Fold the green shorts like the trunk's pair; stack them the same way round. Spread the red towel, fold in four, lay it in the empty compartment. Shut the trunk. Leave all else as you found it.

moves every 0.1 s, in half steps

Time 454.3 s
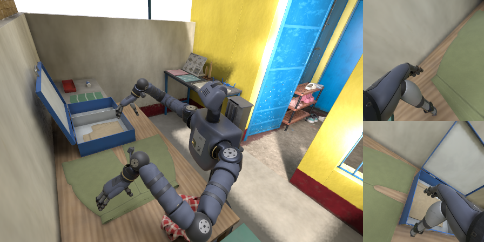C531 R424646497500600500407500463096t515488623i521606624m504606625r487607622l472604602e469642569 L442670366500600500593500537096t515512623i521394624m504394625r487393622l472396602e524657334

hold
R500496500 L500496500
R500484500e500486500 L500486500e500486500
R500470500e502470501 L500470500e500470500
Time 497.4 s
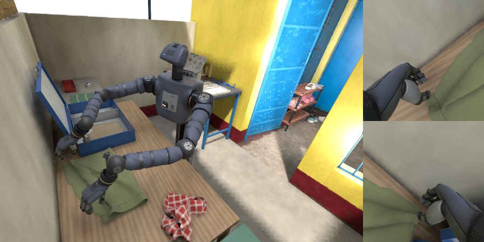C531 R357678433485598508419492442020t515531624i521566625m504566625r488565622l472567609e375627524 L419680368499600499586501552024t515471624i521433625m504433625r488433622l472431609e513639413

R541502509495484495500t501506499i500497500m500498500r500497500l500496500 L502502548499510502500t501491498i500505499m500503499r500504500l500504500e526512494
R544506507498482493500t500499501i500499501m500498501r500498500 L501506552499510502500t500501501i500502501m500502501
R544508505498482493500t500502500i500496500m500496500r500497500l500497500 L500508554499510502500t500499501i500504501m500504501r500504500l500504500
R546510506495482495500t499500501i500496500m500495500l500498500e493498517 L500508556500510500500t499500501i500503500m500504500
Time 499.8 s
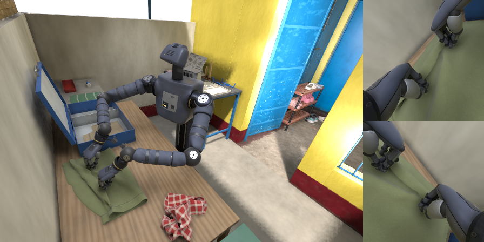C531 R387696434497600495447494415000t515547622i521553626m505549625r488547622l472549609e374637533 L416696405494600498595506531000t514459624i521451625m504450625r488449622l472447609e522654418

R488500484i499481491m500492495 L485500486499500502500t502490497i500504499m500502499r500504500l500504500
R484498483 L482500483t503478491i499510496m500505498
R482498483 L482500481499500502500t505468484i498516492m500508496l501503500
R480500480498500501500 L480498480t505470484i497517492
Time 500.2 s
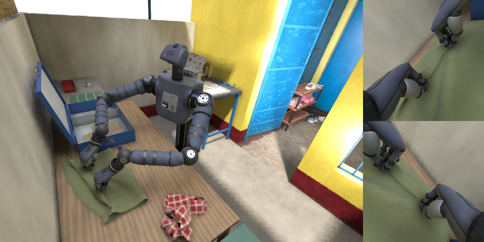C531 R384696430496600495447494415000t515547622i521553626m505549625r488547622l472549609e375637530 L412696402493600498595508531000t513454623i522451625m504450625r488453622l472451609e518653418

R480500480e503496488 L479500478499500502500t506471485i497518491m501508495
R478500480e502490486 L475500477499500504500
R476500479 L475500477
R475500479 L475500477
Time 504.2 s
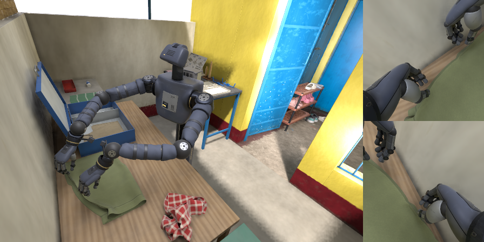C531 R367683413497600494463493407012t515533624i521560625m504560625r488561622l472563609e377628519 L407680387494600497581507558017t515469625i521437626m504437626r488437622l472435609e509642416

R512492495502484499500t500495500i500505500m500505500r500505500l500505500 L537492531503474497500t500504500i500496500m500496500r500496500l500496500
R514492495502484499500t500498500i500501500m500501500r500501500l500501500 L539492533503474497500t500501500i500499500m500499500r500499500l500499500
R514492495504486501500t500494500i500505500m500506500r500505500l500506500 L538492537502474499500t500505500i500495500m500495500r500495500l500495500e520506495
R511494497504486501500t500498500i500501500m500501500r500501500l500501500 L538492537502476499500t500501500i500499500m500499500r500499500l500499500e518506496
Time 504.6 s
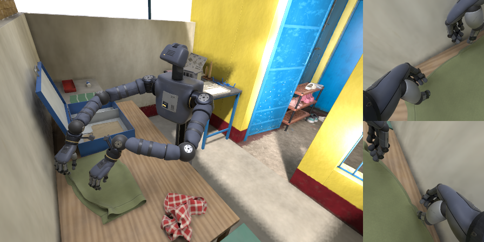C531 R370681412498600496474496403020t515529624i521564625m504564625r488565622l472567609e378628517 L416678394496600497568505573023t515472624i521434626m504434626r488434622l472432609e515644415

R513496497502484499500t500494500i500506500m500506500r500506500l500506500 L534494538503476497500t500505500i500495500m500495500r500495500l500495500e511506499
R514496495502484499500t500499500i500501500m500501500r500501500l500501500 L532494537503474497500t500501500i500499500m500499500r500499500l500499500
R512496495502484499500t500494500i500506500m500506500r500506500l500506500 L530496537501474496500t500505500i500495500m500495500r500495500l500495500
R512496495502484499500t501499500i500501500m500501500r500501500l500501500 L526496534503474497500t500501500i500500499m500499500r500499500l500499500
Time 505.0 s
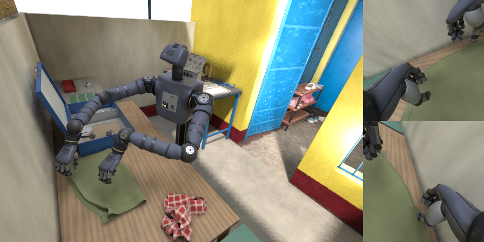C531 R372680411499600498486498401029t514525624i521569625m504569625r488569622l472571609e379627516 L423677402498600498553503585030t515475624i521430626m504430626r488430622l472428609e517646415

R514498495502486499500t501494500i500506500m500506500r500506500l500506500 L520498532503476497500t500505500i500495500m500495500r500495500l500495500
R512500495502486499500t500499500i500501500m500501500r500501500l500501500 L515498531503476497500t501501500i500499500m500499500r500499500l500499500
R510500494502484501500t500494500i500505500m500505500r500505500l500505500e505494487 L511500528503474497500t501506500i500495500m500495500r500495500l500495500
R510502492502482501500t500499500i500501500m500501500r500501500l500501500 L505502528501474498500t500501500i500499500m500499500r500499500l500499500
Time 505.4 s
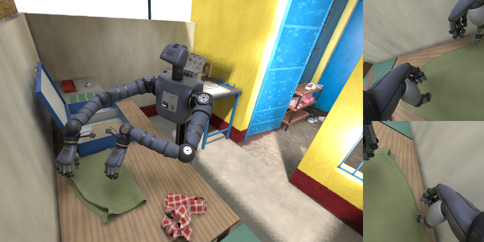C531 R375680410500600500498500400037t515521624i521573625m504573625r488573622l472575609e380627513 L427676409500600500536500593037t515479624i521427626m504427626r488426622l472424609e513648417

R512502493500482500500t500495500i500505500m500505500r500505500l500505500 L505506528500474500500t500506500i500495500m500495500r500495500l500495500
R512504493500482500500t500499500i500501500m500501500r500501500l500501500 L504508532500474500500t500501500i500499500m500499500r500499500l500499500
R512506493500480500500t500495500i500505500m500505500r500505500l501505500 L502508532501474498500t500505500i500495500m500495500r500495500l500495500e474500512
R512506493500480500500t500499500i500501500m500501500r500501500l501501500 L500510531501476498500t500501500i500499500m500499500r500499500l500499500e473490507
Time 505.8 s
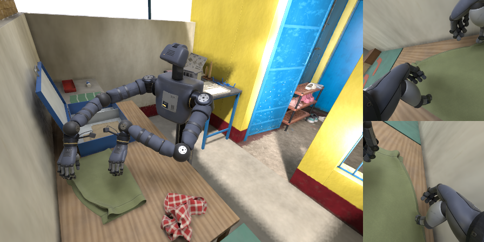C531 R378681408500600500512500401044t515517624i521577625m504577625r487577622l472579610e382628510 L428678415500600500517500599045t515483624i521423626m504423626r488422622l472420609e508649420

R512508493500482500500t500494500i500505500m500505500r500505500l500505500 L500512531500474500500t500505500i500495500m500495500r500495500l500495500e473488507
R513508491500482500500t500499500i500501500m500501500r500501500l500501500 L500516533500474500500t500501500i500499500m500500499r500499500l500499500e473490509
R513508491500482500500t500494500i500505500m500505500r500505500l500505500 L497514534500476500500t500505500i500495500m500495500r500495500l501496500e469480506
R511510490500480500500t500499500i500501500m500501500r500501500l500501500 L498514532500476500500t500501500i500499500m500499500r500499500l501500500e469462498
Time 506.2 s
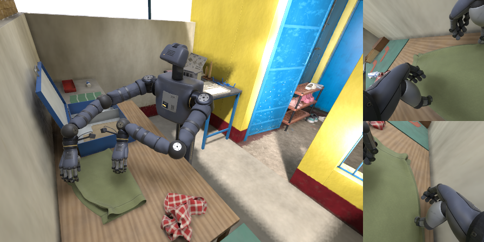C531 R380683406500600500526500403052t515513624i521580625m504581625r487581622l472584610e385630507 L427681422500600500498500600052t515486624i521420626m504420625r487419622l472417609e502646422

R510510492500480500500t500495500i500505500m500505500r500505500l500503500 L498514531500474500500t500506500i500495500m500495500r500495500l500495500e468452496
R510510492500482500500t500499500i500501500m500501500r500501500l500501500 L499516527502474499500t500502500i499499500m500499500r500499500l500499500e467454502
R508508494500482500500t500495500i500505500m500505500r500505500l501502500 L497514526502474499500t500506500i499495500m500495500r500495500l501498500e467460506
R508508494500482500500t500499500i500501500m500501500r500501500l500501500 L496512522500474500500t500501500i500499500m500499500r500499500l500499500e469464508
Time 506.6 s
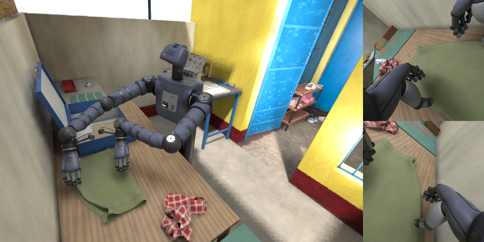C531 R382685405500600500540500408060t515510624i521584626m504584625r487585622l472587610e389631502 L427684428500600500478500598060t515491624i521416626m504416626r487415622l473414610e495637422

R507508496500482500500t500495500i500505500m500505500r500505500l500505499 L497510518500474500500t500505500i500495500m500495500r500495500l500495499e470472511
R507506496500482500500l500504499 L496508515500474500500e474478514
R503502497500486500500 L497506510500482500500e483486510
hold
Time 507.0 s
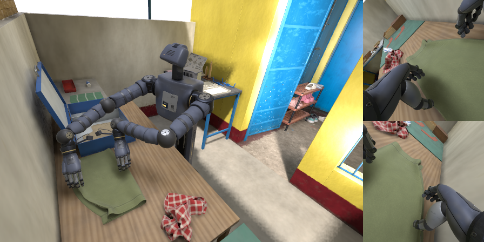C531 R383686404500600500551500414069t515505624i521589626m504589625r487589622l473591609e393631497 L426686432500600500462500592069t515495624i521411626m504411626r487410622l473409609e490632424

hold
hold
R500500500
R500502500 L500502500
R500508500 L500508500
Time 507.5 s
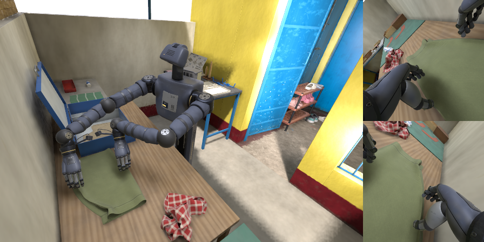C531 R383687404500600500551500414069t515505624i521589626m504589625r487589622l473591609e393631497 L426687432500600500461500592070t515495624i521411626m504411625r487410622l473409609e490632424

R500514500 L500514500e498494499
R500518500 L500518500e496488499
R500520500 L500518500e496492501
R500522500 L500520500e495498503
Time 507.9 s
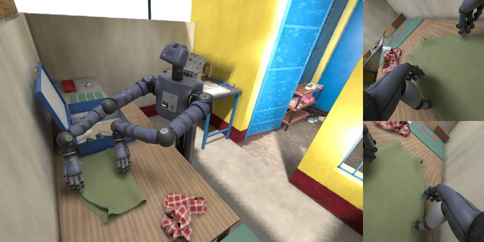C531 R383691404500600500551500414069t515505624i521589626m504589625r487589622l473591609e395632496 L426691431500600500461500592070t515495624i521411626m504411625r487410622l473409609e489631425

R502522501 L500522500e495498503
R502520501 L500520500e495496503
R500518500 L500518500e495496503
R500516500 L500516500
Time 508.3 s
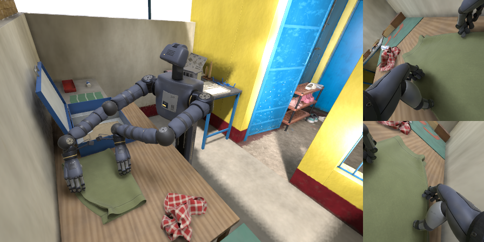C531 R383695404500600500551500414069t515505624i521589626m504589625r487589622l473591609e397634495 L426695431500600500461501592070t515495624i521411626m504411625r487410622l473409609e488630425

R500516500 L500516500
R500514500 L500514500
R500510500 L500510500
R500506500m500502500
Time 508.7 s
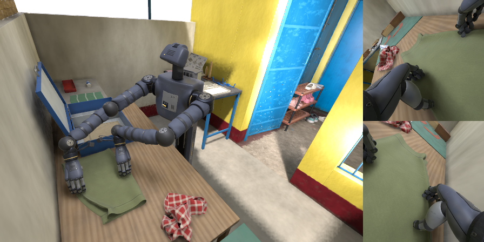C531 R383697404500600500551500414069t515505624i521589626m504588625r487589622l473591609e398635494 L426697432500600500461500592070t515496624i521411626m504411625r487410622l473409609e488631426

hold
Rt501499500
hold
Rt501501500m500501500r500496500l500496501 Lt500498500r500504500l500503501
Rt500508500i500497500m500498500r500494500l500494501 Lt500491500i500503500m500502500r500506500l500505501
Rt501513500i500494500m500497500 Lt501484499i500507500m500504499
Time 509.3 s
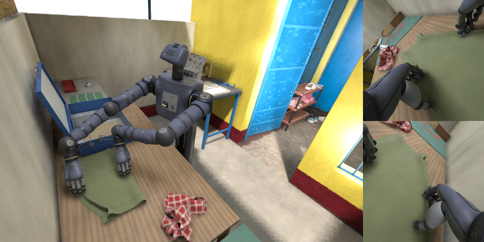C531 R383698404500600500551500414068t515506624i521589625m504588625r487586622l473587610e398635494 L426697432500600500461500592068t515494624i521411626m504411625r487413622l473412609e488631426

Rt501515500i499492500m500496500r500497500 Lt501481499i500510500m500506499l500503500
Rt501516499i499491500m500494500r500496500l500497500 Lt501484498i500510499m500508499r500504500l500504500
Rt500511499i500492500m500493500r500495500l500495500 L500502500t500491499i500508499m500508500r500507500l500507500
Rt500506499m500493500r500493500l500493500 Lt500497500r500507500l499504500
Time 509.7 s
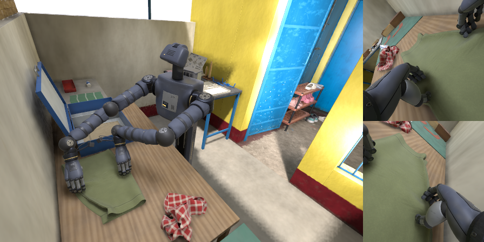C531 R383697404500600500551500414045t516521624i521580626m504583625r487581622l473582610e398635494 L426698432500600500461500592039t516475623i521422625m504419624r487419622l473418610e488632426

Rt500501500i500496500m500494500r500493500l500493500 Lt499504501i500500501m500502501r500503500l500501500
Rt500499500i500497500m500495500r500493500l500494500 Lt499511501i500496500m500498500r500497500l500496500
Rm500496500 Lt499513501i500495500m500497500r500495500l500495500
Ri500498500m500497500r500497500l500497500 Lt500512500i500495500m500497500
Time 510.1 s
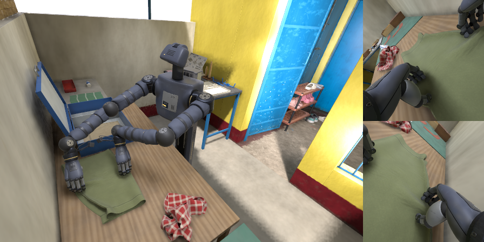C531 R384697403500600500551500414041t516522624i521577626m504577625r487572622l473574610e398635493 L426698432500600500461500592048t515483624i521420625m504419625r487419622l472416610e488632426

Rt500499500r500498500 Lt500509500i500496500
Rm500498500r500498500 Lt500507500
Rm500498500l500499500 Lm500499501
Lt500498500i500500501r500504500l500504500
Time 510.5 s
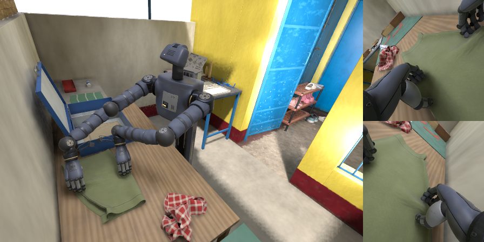C531 R384697403500600500551500414041t516521624i521576626m504576625r487570622l473573610e398635494 L426698432500600500461500592058t515491624i521417625m504418625r487418622l472415610e488632426

Rt499497501i500501500m499500500r500503500l500503500 Lt501490500i500504500m500502500r500505500l500506500
Rt499494501i500503500m500503500r500508500l500508500 Lt501482499i500508500m500503500
Rt500494500i500503500m500504500r500510500l500510500 Lt501479497i500510499m500505499
Rt500494500i500503500 Lt501486497i500509499m500506499r500504500l500503499
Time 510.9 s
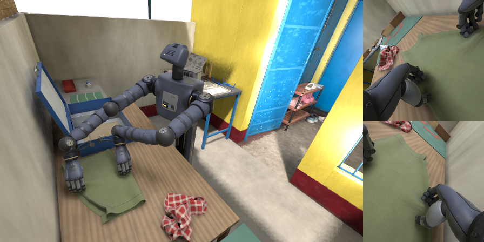C531 R384697404500600500551500414046t515517625i521578626m504578625r487577622l472580610e398635494 L426698432500600500461500592038t516476623i521424625m504420625r487422622l472421610e488632426

Rt500495500i500503500m500503500 Lt500495499m500506499r500506500l500506500
Rt500496500 Lt500502501m500505500r500507500l500506500
Lt499505502i500501501l500505500
Rt500502500i500499500r500495500l500496499
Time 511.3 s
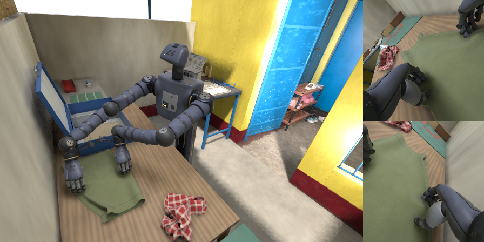C531 R383697404500600500551500414052t515513624i521580625m504580625r487580622l472583610e398635494 L426698431500600500461501592030t516472623i521428625m504426625r487430622l472428609e488632426

Rt500508500i500496500m500498500r500494500l500494499 Lt500505501i500498500m500499500r500498500l500498500
Rt501515498i500493499m500496499 Lt500509501i500495500m500497501r500494500l500494500
Rt501517497i500491499m500495499l500498500 Lt500510501i500494500m500496501r500492500l500492500
Rt501512498m500496500r500497500l500497500 Lt500509501
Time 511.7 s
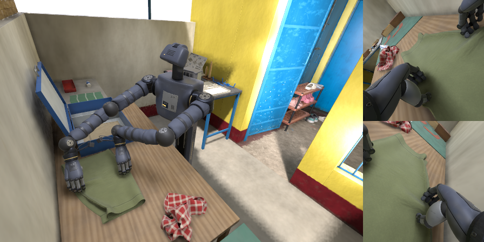C531 R383698404500600500551500414035t516526623i521574625m504577624r487575622l472577609e398635494 L426698432500600500461500592040t515479624i521425625m504425625r487425622l472423609e488632426

Rt500503500m500497501r500496500l500496500 Lt500507500i500496500m500497500
Rt499498501i500498500m500497501r500495500l500495500 Lt499506500m500497500
Rt499496501r500496500l500496500 Li501498500
Lt500499500m500499500r500504500l500504500
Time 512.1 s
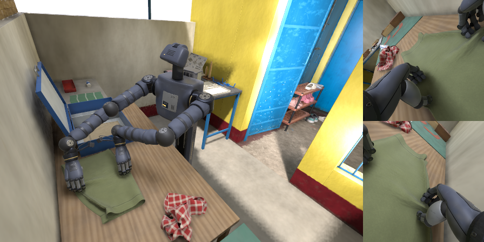C531 R384698403500600500551500414030t516528623i521572625m504574625r487569622l472572609e398635494 L426698432500600500461500592048t515485624i521422625m504422625r487422622l472420609e488632426

Rt500495501i500500501m500499500r500501500l500501500 Lt501491499i500504500m500502500r500505500l500505500
Rt500493501i500502500m500501500r500505500l500505500 Lt501482497i499508499m500504499
Rt500492501i500503500r500507500l500507500 Lt502477495i499512498m500506499
Rt499492501i500504500m500501500 Lt501483497m500506500r500503500l501503500
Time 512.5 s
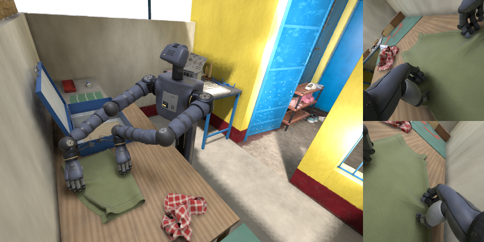C531 R384698403500600500551500414036t516523624i521573625m504575625r487573622l472575609e398635494 L426698432500600500461500592027t516469622i521429624m504426624r487427622l472425609e488632426

Rm500501500 Lt500495500i500505500r500504500l501504500
Rt499498500i500500501m500498500r500499500l500499500 Lt499503502i500501501r500504500l500504500
Rt500502500m500499500r500494500l500494500 Lt499508502i500498501m500501500r500501500l500501500
Rt500507499i500497500 Lt499512502i501495501m500499500r500498500l500497500
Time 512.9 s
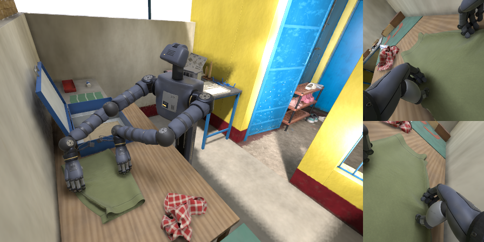C531 R384697404500600500551500414039t515520624i521574626m504575625r487574622l472576609e398635494 L426698432500600500461500592020t516466622i520433624m504429625r487431622l472429609e488632426

Rt500511499i500496499m500498500 Lt499513502i501494501m500498500r500496500l500496500
Rt500508499r500498500l500498500 Lt499511502m500498501
Rt500503500r500498500l500498500 Lt500509502i500496501l500498500
Rt500503500i500497500m500497500r500497500l500497500 Lt500501501i500499501r500504500l500504500
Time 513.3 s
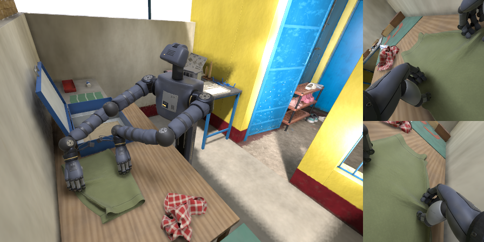C531 R383698404500600500551500414029t515528623i521571625m504574625r487569622l472571609e398635494 L426698432500600500461500592035t515478624i521428625m504428625r487427622l472425609e488632426

Rt500502500 Lt500493499i500502500m500501500r500506500l500506500
Rt500501500m500497500 Lt501489498i500505499
Rr500498500l500498500 Lt500493499i500504499m500502500r500503500l500503500
Rt500503499i500497499m500497499 Lt500494498i500504499r500502500
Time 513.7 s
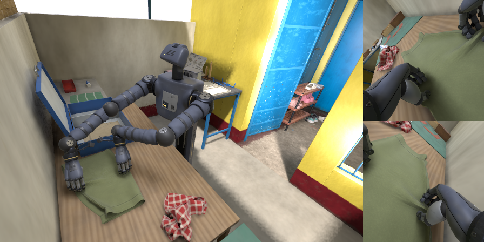C531 R384698404500600500551500414027t515529624i521570625m504571625r487566622l472568609e398635494 L426698432500600500461500592026t515471623i521431625m504429625r487433622l472431609e488632426

Rt500504499 Lt501491498i500506499m500504499l500502500
Rt500507498i500495499m500496499 Lt501487496i500508498m500505498r500502500
R500502500t501514496i500492499m500495499 Lt502482494i499510497m500506498
Rt502522492i500488497m500493498 Lt502481493i499511497m500507499r500502500l500502500
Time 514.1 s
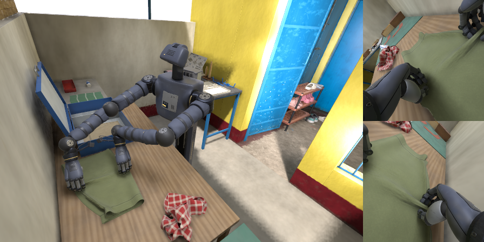C531 R383698404500600500551500414016t516535622i521565624m504568624r487565622l472567609e398635494 L426698432500600500461500592006t516457620i521439623m504433624r487435622l472433609e488632426

Rt503522491i500487496m500493498r500498500l500498500 Lm500506499r500502500l500502500
Rt502517493i500489497m500493499r500497500l500497500 Lt501490496i500508498m500505499r500503500l500503500
Ri499488496m500494499r500497500l500497500 Lm500504499r500504500l500504500
Ri499487496m500494499r500497500l501497500 Lt498519507i500494502m500496502r500501500l500502500
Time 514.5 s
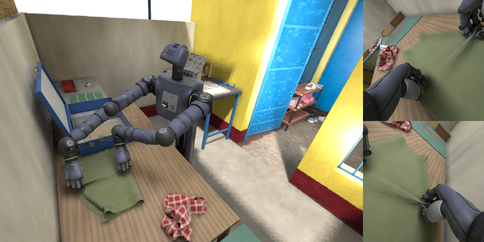C531 R384698404500600500551500414001t516547619i521562624m504564624r487562622l472565609e398635494 L426698432500600500461500592000t517449617i521441623m504440622r487438622l472436609e488632426

Rt502512495m500494498r500497500l501497500 Lt499514507i500496502m500496503r500502500l500502500
Rt502514494i499486496m500493498 Lt500505503i500500501m500498501r500502500
Ri499485495r500498500l500498500 Lt499505502i500501501m500503501
Rr500498500l500498500 Lt500503501m500501501l500502500
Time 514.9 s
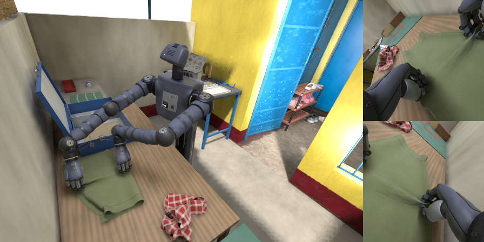C531 R384698404500600500551500414001t516547619i521562625m504563624r488560622l473562609e398635494 L426698432500600500461500592006t516460623i521439625m504438624r487440622l472438609e488632426

Rt502513494i500486495m501493498 Lt500495499i500502499m500501500r500502500
Rt503516492i500484494m501492497 Lt502483494i500507497m500503498l501502500
Rr500499500l500499500 Lt502478491i500510496m500505498r500502500
Rt503517492i499484494m500492497 Lt502480490i500511496m500505498
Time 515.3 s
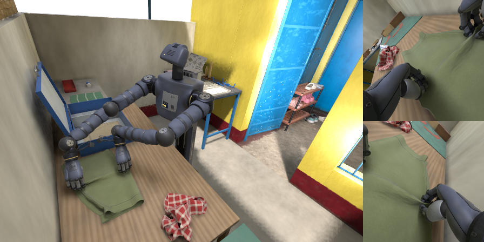C531 R384698403500600500551500414000t516547620i521562625m504562625r488558622l473560609e398635494 L426698432500600500461500592000t516452620i521443624m504441624r487442622l473440609e488632426

Lt503482490i499512495m500505498l500501500
Ri499483494m500491497 Lt503483491r500501499
Rr500499500l500499500 Lt500509505i500500501m500501502r500506499l500505500
Rt503517491 Lt500509505l500505500
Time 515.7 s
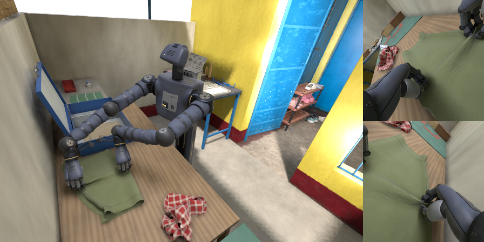C531 R384697403500600500551500414000t516547620i522562625m504562625r488557622l473559609e398635494 L426698432500600500461500592000t515452622i521442625m504444624r487446621l472443609e488632426

Rt502518491m500491497r500499500 Lt500506504i500501501m500502502r500505500l500506500
Ri498483494l500499500 Lt500500502i500503501m500504501r500505500l500506500
Lt500497501r500505500l500505500
Ri499482493m501490496r500499500 Li500505500m500505500
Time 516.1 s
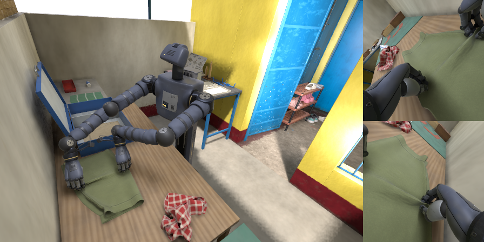C531 R384697404500600500551500414000t515546620i520561625m504562625r488556622l473558609e398635494 L426697431500600499461500592000t515455625i521444626m504447626r487452622l472450610e488632426

Rt503519490l500499500 Li500506499m500506499
Li500507499m500506499
Li500507499
Li500507498
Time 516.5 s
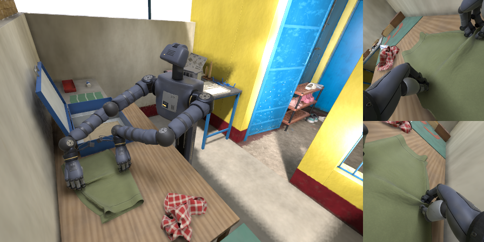C531 R384697403500600500551500414000t516546620i522561625m504562625r488555622l472557609e398635494 L426697431500600499461501592000t515457626i522448626m504451626r487453621l472451609e488631426

Lt502483494i499509496m501504497
Lt503471488i498514494m501508496
Lt505462481i497518491m501510495
Lm501509496
